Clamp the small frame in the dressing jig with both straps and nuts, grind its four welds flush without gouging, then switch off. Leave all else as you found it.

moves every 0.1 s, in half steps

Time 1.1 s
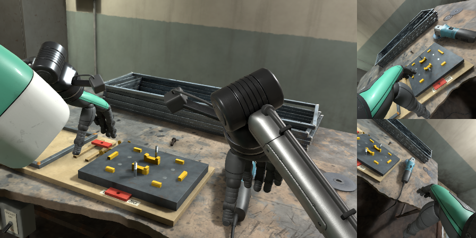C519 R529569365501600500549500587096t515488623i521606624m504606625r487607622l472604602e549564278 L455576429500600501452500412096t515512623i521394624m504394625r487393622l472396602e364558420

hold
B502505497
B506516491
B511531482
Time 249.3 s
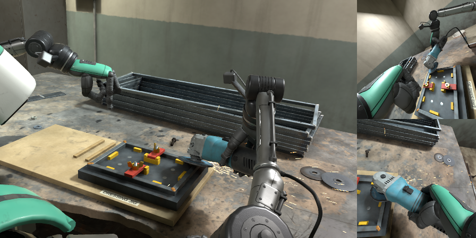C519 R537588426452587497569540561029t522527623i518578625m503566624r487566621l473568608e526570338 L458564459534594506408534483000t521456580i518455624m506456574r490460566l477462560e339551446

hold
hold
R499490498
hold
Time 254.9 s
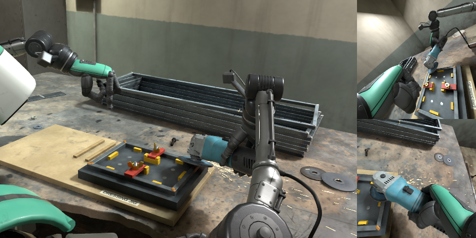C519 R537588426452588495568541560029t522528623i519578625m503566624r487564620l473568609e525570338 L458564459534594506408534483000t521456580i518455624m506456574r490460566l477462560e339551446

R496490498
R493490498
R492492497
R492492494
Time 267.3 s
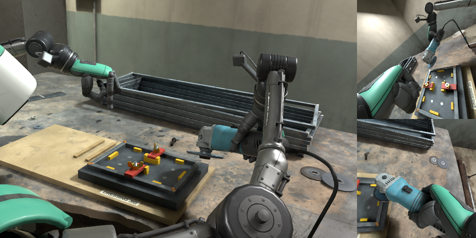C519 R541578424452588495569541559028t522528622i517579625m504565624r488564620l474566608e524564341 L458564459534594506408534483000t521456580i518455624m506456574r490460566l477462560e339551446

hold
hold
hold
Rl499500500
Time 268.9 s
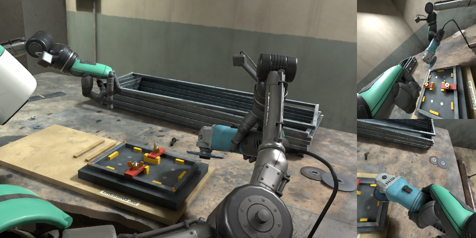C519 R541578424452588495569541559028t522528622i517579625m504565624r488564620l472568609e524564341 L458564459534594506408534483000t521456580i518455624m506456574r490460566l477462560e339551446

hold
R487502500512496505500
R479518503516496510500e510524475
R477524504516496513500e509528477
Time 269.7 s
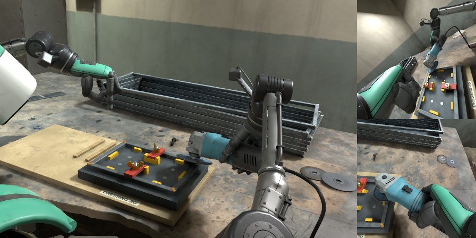C519 R537586426447585500564540565028t522529622i517579625m504565624r488564620l472569609e526571336 L458564459534594506408534483000t521456580i518455624m506456574r490460566l477462560e339551446

R497494497e502504496
R497492497504500502500
R499490498
R500490497503500500500
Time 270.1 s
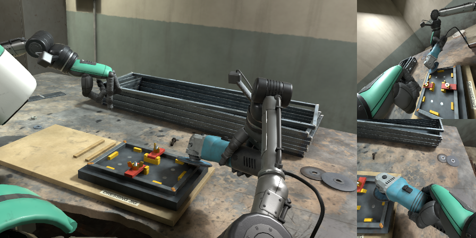C519 R536588426447585499564541565028t522529622i517579625m504565624r488564620l472569609e526572336 L458564459534594506408534483000t521456580i518455624m506456574r490460566l477462560e339551446

R500488497500500500500
R499488496499500498500
R499488498499500498500
R500490497499500498500
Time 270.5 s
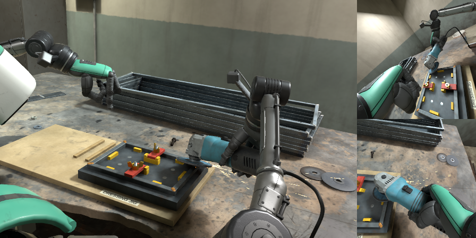C519 R536588426448585497565542564028t522529622i518578624m504565624r488564620l472569609e526571337 L458564459534594506408534483000t521456580i518455624m506456574r490460566l477462560e339551446

R500490497497500500500
R500490497496500498500l501499500
hold
R497490497
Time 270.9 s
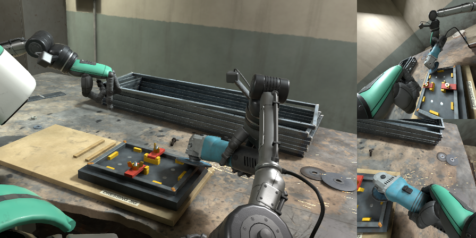C519 R536588426448585495565543563028t522529622i519578624m504565624r488564620l472569609e525570338 L458564459534594506408534483000t521456580i518455624m506456574r490460566l477462560e339551446

hold
hold
hold
hold
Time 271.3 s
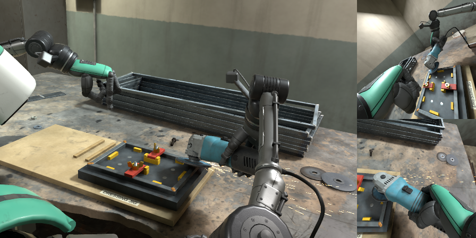C519 R536588426448585495565543563028t522528622i519578624m504565624r488564620l472569609e525571338 L458564459534594506408534483000t521456580i518455624m506456574r490460566l477462560e339551446

hold
hold
hold
Rt500535484i501472494m500492497l501498500
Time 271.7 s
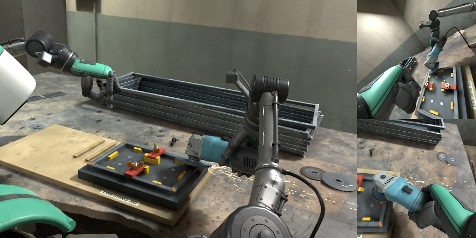C519 R536588426448585495565543563028t522528622i519578624m504565624r488564620l472569609e525571338 L458564459534594506408534483000t521456580i518455624m506456574r490460566l477462560e339551446

hold
hold
hold
R499490498499500498500
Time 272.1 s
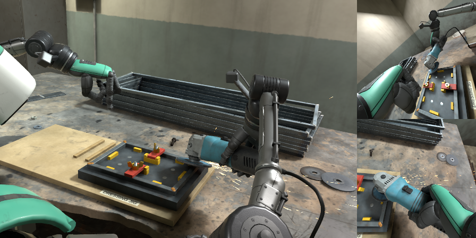C519 R536588426448585495565543563028t522529622i519578624m504565624r488564620l473568609e525571338 L458564459534594506408534483000t521456580i518455624m506456574r490460566l477462560e339551446

hold
R497490500
R496490498499500498500
R495490497
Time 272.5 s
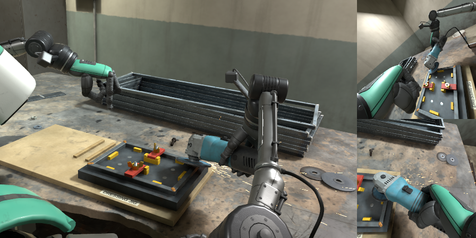C519 R536588426448586494565543562028t522529622i519578624m504565624r488564620l473568609e525570338 L458564459534594506408534483000t521456580i518455624m506456574r490460566l477462560e339551446

R496490495
R496490495
hold
Rt501535484l500499500
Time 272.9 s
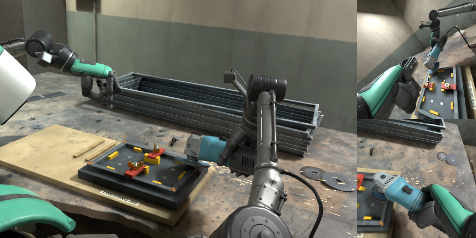C519 R535588425449586494565543562028t522529622i519578624m504565624r488564620l473568609e525571338 L458564459534594506408534483000t521456580i518455624m506456574r490460566l477462560e339551446

hold
hold
hold
Rl501500500
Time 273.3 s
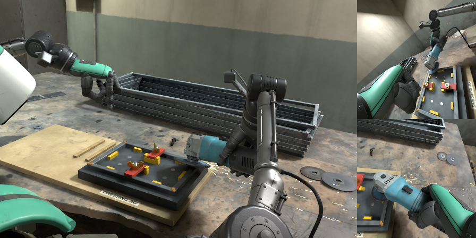C519 R535588425449586494565543562028t522529622i519578624m504565624r488564620l472568609e525571338 L458564459534594506408534483000t521456580i518455624m506456574r490460566l477462560e339551446

hold
hold
hold
hold
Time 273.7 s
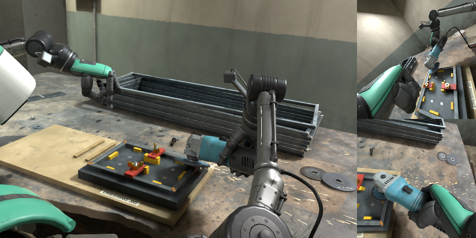C519 R535588425449586494565543562028t522529622i519578624m504565624r488564620l472569609e525571338 L458564459534594506408534483000t521456580i518455624m506456574r490460566l477462560e339551446

hold
hold
hold
hold
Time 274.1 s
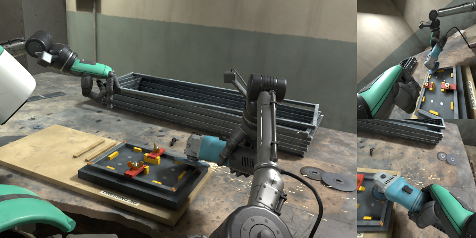C519 R535588425449586494565543562028t522529622i519578624m504565624r488564620l472569609e525571338 L458564459534594506408534483000t521456580i518455624m506456574r490460566l477462560e339551446

R502490499l501498500
R503490500
R503490500
R503490500
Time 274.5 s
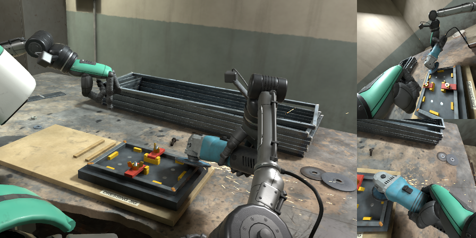C519 R536588426449586494565543562028t522529622i519578624m504565624r488564620l473568609e525570338 L458564459534594506408534483000t521456580i518455624m506456574r490460566l477462560e339551446

R504490502
hold
hold
R500490497
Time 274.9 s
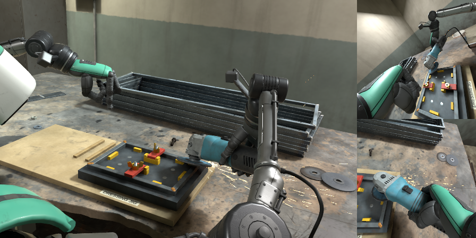C519 R536588426449586494565543562028t522529622i519578624m504565624r488564620l473568609e525570339 L458564459534594506408534483000t521456580i518455624m506456574r490460566l477462560e339551446

hold
hold
hold
Rt502535483l501500500
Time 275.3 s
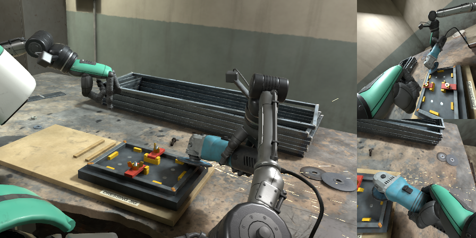C519 R536588426449586494565543562028t522529622i519578624m504565624r488564620l473568609e525570339 L458564459534594506408534483000t521456580i518455624m506456574r490460566l477462560e339551446

hold
hold
hold
hold
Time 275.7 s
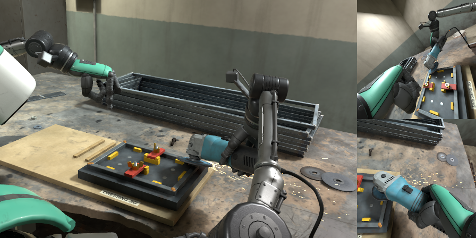C519 R536588426449586494565543562027t523529622i519578624m504565624r488564620l473569609e525570339 L458564459534594506408534483000t521456580i518455624m506456574r490460566l477462560e339551446

R499490498l501498500
hold
R496490498
R495490497499500498500
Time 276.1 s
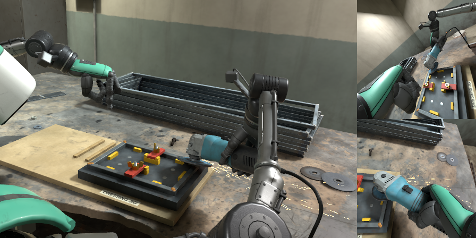C519 R536588426449586494565543562027t523529622i519578624m504565624r488564620l473568609e525570339 L458564459534594506408534483000t521456580i518455624m506456574r490460566l477462560e339551446

R495490494m501492497l501500500
R495490494
hold
hold
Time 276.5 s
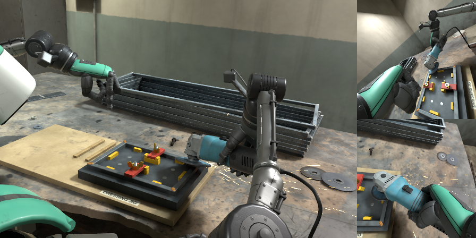C519 R535588426449586494565544562027t523529622i519578624m504564624r488564620l474568609e525570338 L458564459534594506408534483000t521456580i518455624m506456574r490460566l477462560e339551446

hold
R497490497
hold
Rt500535484l500498500
